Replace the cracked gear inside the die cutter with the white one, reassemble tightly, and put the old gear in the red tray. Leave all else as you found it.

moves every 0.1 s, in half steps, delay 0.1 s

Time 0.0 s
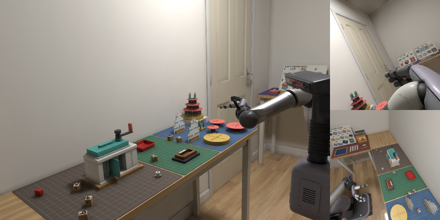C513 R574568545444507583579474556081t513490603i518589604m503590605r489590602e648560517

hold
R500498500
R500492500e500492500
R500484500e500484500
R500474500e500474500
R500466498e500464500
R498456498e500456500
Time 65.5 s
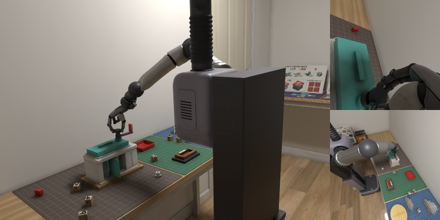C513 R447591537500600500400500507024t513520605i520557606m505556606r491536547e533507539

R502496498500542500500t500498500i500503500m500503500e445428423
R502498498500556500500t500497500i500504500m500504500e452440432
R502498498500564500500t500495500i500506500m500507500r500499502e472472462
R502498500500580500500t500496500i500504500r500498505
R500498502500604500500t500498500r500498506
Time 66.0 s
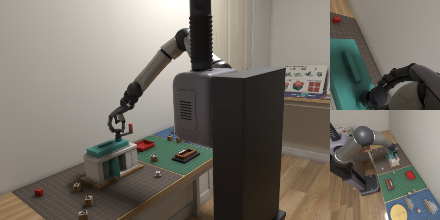C513 R447591536501600499407501536035t513515605i520562605m505562606r491535548e526498530

R500498500502628500500m500501500r500499505
R498498498502642500500r500500504
R501498494504648500500t500501500r500500503
R502500496502650500500
R503500494502650500500
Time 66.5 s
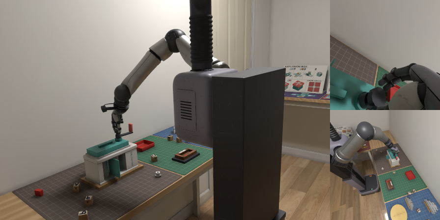C513 R447590537500600500467500595037t513514605i520563605m505565606r491534555e515498522

R503502494500650500500
R503502492500650500500
R501502492498650500500
R501500492498626500500
R503500492498582498500
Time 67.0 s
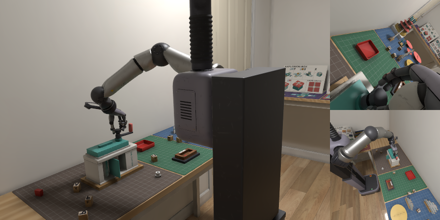C513 R447591537499600500563501577037t513514605i520563605m505565606r491534555e501511515

R503498494500540498500
hold
hold
hold
hold
R500500498500496500500t500506500i500494500m500494500
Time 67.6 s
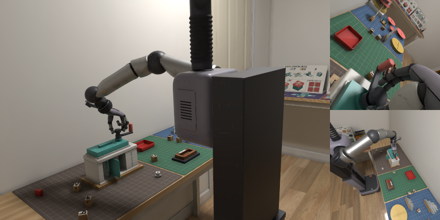C513 R447591536500600500581500558037t513515605i520563605m505565606r491534555e497518514

R502498498500494500500
R502498498500492500500t500506500i500494500m500494500
R502498498500490500500t500501500i500494500m500494500
R502498498500490500500i500494500m500494500
R502498498500484500500i500499499m500494499
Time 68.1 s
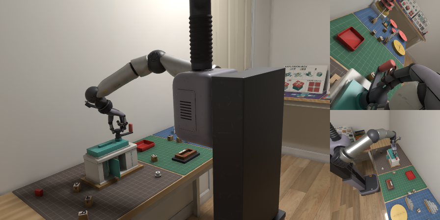C513 R447591536500600500579500562026t513518605i521556606m505557606r491534555e497517514

R500498500500450500500t500506499i499498499m500498499
R498498500500408500500t500513497i499496498m500497498r500500499
R500496500500376500500t500517496i499493499m500496498r500500497
R500496498500360500500t500514497i499494499e562418520
R500496498500356500500t501514497i499493499m500494498
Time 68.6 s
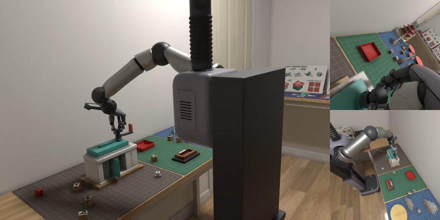C513 R447591537500600500541500591023t513519605i520555605m505555605r491534553e502510515

R500496498500354500500t501516496i499493498r500500498
R500496498500354500500t501517496r500500498
R500494498498354500500r500500498
R500494498498352500500r500500498
R502494498500356500500m499493497r500501498
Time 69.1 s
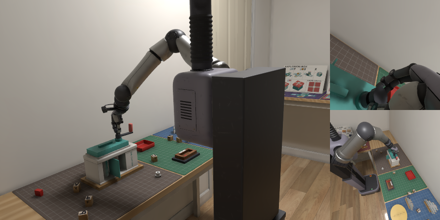C513 R447591537501600500447501585023t513519605i520555606m506555606r491534550e516499523

R502494498500376502500e554494533
R502496496500402502500
R500494498500422502500t499515496i498491498r500501498e527510523
R498494498500432502500
R500496500500446502500e555568575
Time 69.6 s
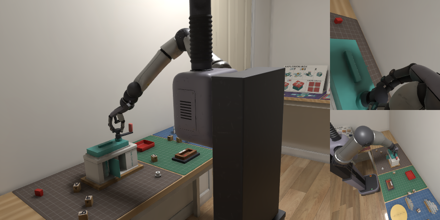C513 R447590536501600500403501526023t513521605i520556606m505556606r491535548e526498529

R502498502500464502500
hold
R500498500
hold
hold
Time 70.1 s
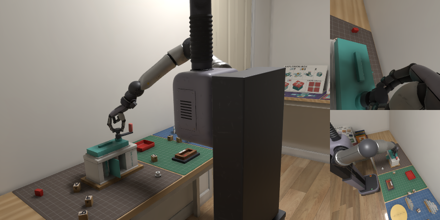C513 R447590536500600500400500506023t512520605i520556606m505556605r491535547e533506539

hold
R500494498500508500500
R500488498500516500500
R500480498500524500500
R502474498500530500500
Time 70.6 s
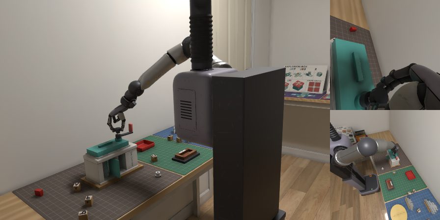C513 R447589536500600499401500510023t512520605i520556606m505556605r491535547e533505538

R511466493502534500500
R527460489502534498500t502515496i499491497r500501500
R557448481502532498500e531422441
R586442474500528500500e565424449
R612456475500528500500e587436462
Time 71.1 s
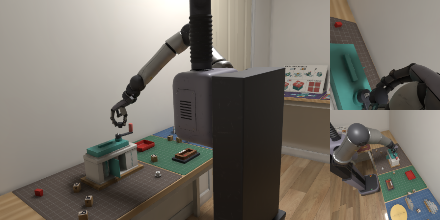C513 R452582535500600500405500531023t512520605i520555605m505556605r491536547e532493529

R623482481500530500500e598464490
R617528498500530498500e585506530
R601568512500532500500
R586598524500532500500
R577612531500532500500
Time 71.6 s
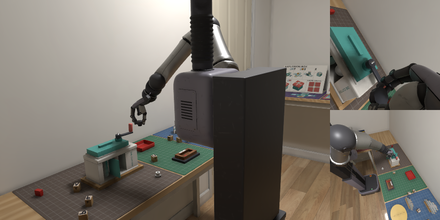C513 R474584534500600500413500549023t512520605i520555605m505555605r491536547e548488529

R573616533500530500500
R573616531500530500500e532604568
R573616531500530500500e533608558
R573616531500530500500
R573618533500530500500
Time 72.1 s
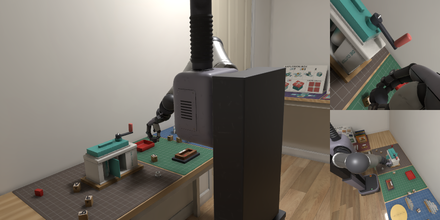C513 R488607541500600500425500566023t512520605i520555605m505555605r491536547e555507543

R567616530502528500500
R550612522502522500500
R533604512
R515584506
R506564501e487554508
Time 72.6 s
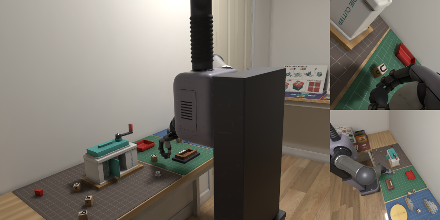C513 R499629546500600500436500577023t512520605i520555605m505555605r491536547e557526550

R502538498
Rt503516496m500493498
hold
hold
hold
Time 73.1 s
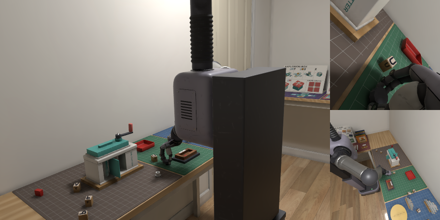C513 R500635546500600500436500577023t513520605i520555605m505555605r491536547e555533551

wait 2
Rt501508498i499496499m500497499
Rt499500500i500499500m500499500
Rt500498500i500501500m500502500
Rt500498500i500503500m500503500
Rt500497500i500504500m500504500
Rt500493500i500509500m500509500r500499502
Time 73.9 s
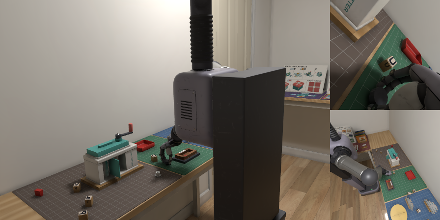C513 R500635546500600500436500577027t513517605i520557605m505557606r491536547e555533551

Rt500491500i500512500m500512500r500498505
Rr500498506
Rr500499505
Rt500499500r500499504
hold
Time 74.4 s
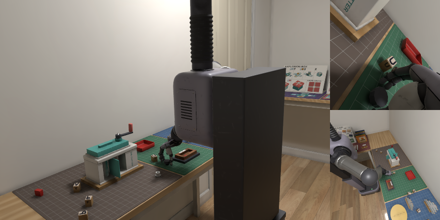C513 R500635546500600500436500577048t513508605i520569606m505569606r491534553e555533551

hold
R498486498
R498466498
R489438493500498500500
R474412485500494500500
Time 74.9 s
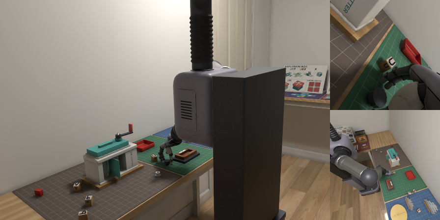C513 R499634546500600500436500577049t513508605i520570605m505570606r491533555e556531551

R455394474500488500500
R440388465500482498500e485412478
R432386460500480498500
R427386455500478498500
R423386454500478500500
